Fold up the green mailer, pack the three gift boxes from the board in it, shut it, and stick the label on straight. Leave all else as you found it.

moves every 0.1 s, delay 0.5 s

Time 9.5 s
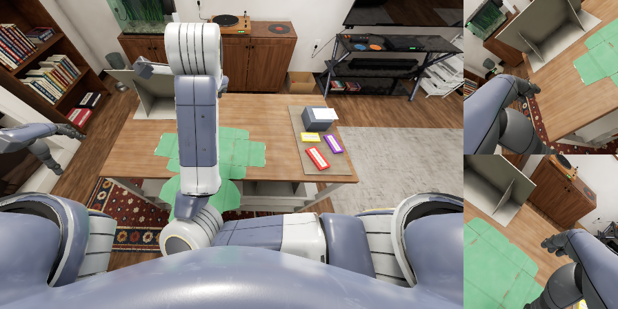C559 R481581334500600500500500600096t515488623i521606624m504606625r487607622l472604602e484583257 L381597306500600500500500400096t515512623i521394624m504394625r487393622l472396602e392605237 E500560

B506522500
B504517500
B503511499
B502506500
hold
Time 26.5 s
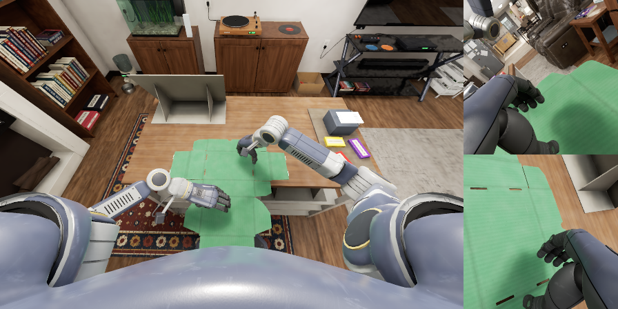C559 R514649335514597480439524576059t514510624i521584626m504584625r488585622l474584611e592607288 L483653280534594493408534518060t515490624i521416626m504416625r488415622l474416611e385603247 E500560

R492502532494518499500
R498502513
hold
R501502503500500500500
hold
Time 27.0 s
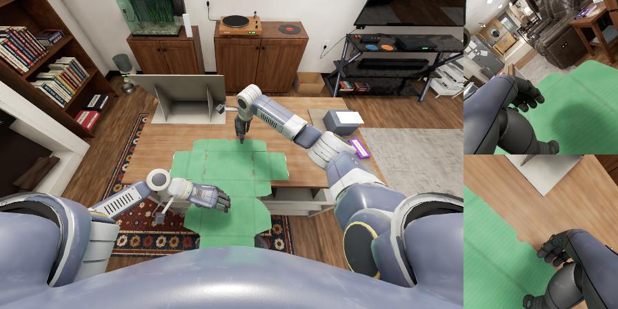C559 R507648362503590456492544589059t514510624i521584626m504584625r488585622l474584611e568597311 L483653280534594493408534518060t515490624i521416626m504416625r488415622l474416611e386603246 E500560

hold
hold
hold
L501502502
L501503502
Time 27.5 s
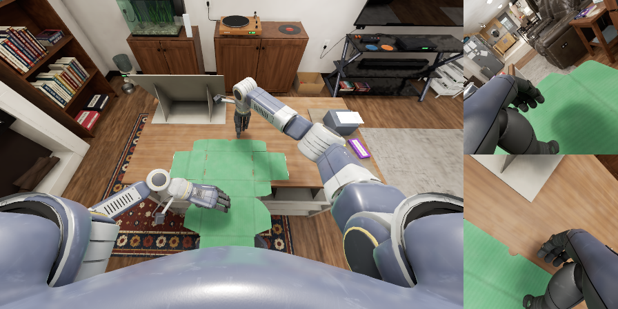C559 R505648367499588453502547588059t514510624i521584626m504584625r488585622l474584611e560593315 L483653280534594493408534518060t515490624i521416626m504416625r488415622l474416611e385603246 E500560

hold
hold
hold
R500512504 L501511503
R500521504 L502520503
R500523504 L502520503
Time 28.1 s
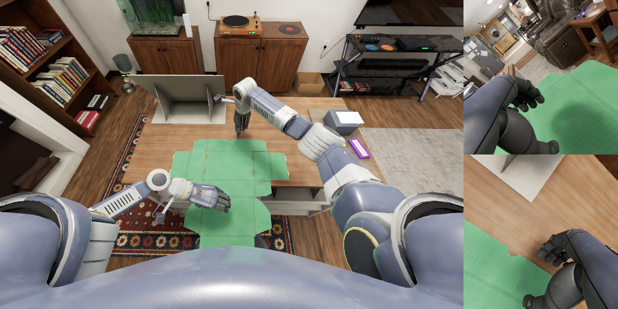C559 R505648367499588453502547588059t514510624i521584626m504584625r488585622l474584611e560593315 L483653280534594493408534518060t515490624i521416626m504416625r488415622l474416611e386604246 E500560

R500519504 L501516503
R500515503 L500515502
R500511502 L500514501500499501500
R500507502 L501509502
R500504503
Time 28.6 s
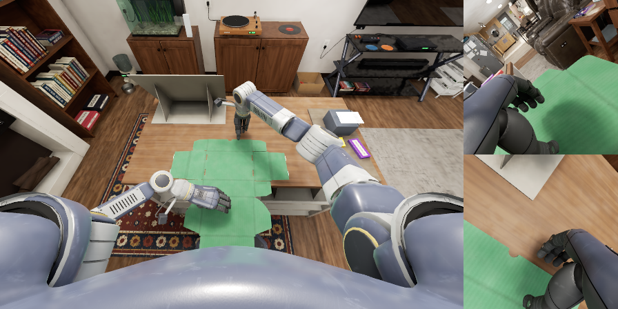C559 R505653367499588453502547588059t514510624i521584626m504584625r488585622l474584611e559594315 L484658280534594493408534518060t515490624i521416626m504416625r488415622l474416611e387605247 E500560

L500502502
hold
L500502502
hold
R499502503
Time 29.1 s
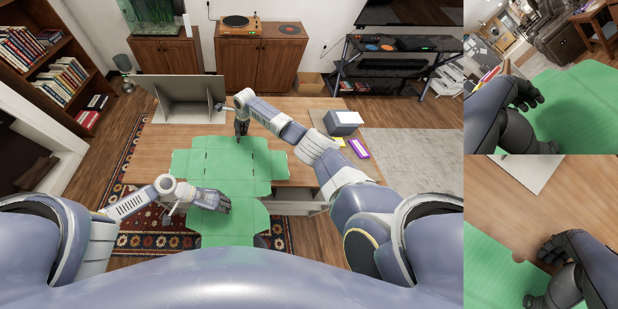C559 R505658367499588453501547588059t514510624i521584626m504584625r488585622l474584611e558596314 L484664280533594493407534517060t515490624i521416626m504416625r488415622l474416611e389607246 E500560

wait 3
R499502497
R499502492
R500502490
R500502490
R500502495
hold
hold
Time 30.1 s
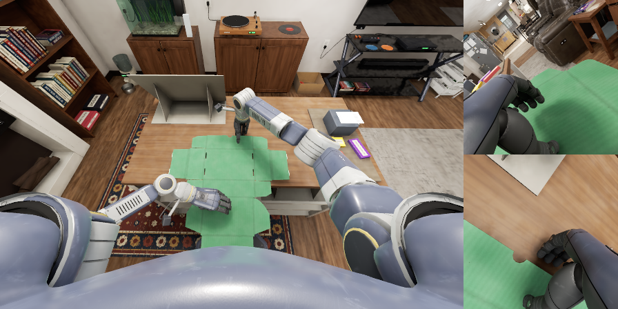C559 R505658366499588453502547588059t514510624i521584626m504584625r488585622l474584611e559597313 L484664280533594493407534517060t515490624i521416626m504416625r488415622l474416611e389607246 E500560

hold
hold
L500491502
L500480503
L500478505
